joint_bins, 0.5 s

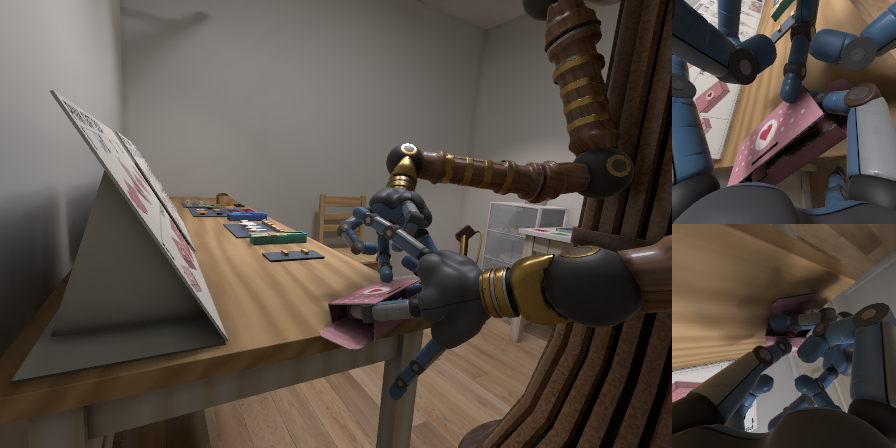R joints 68 -24 -45 112 28 -86 -103, 548 -103 49, 43 57 -70, 8 75 66, 12, tips 0 3 177, 35 0 132, 0 35 132, -34 0 132. L joints 60 37 -123 87 131 -7 -11, 586 -78 13, 43 -83 -36, -89 -46 -1, 73, tips 0 53 177, 143 0 160, 4 -40 175, -139 0 163. Torso joints 496. Camera 841 352 211, -39 -91 -15, -92 38 7

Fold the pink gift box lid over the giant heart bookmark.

128 144 120 120 122 126 121 27 128 126 129 128 128 128 128 128 128 128 128 128 128 128 128 128 128 128 128 118 128 128 128 128 128 128 128 128 128 128 128 128 128
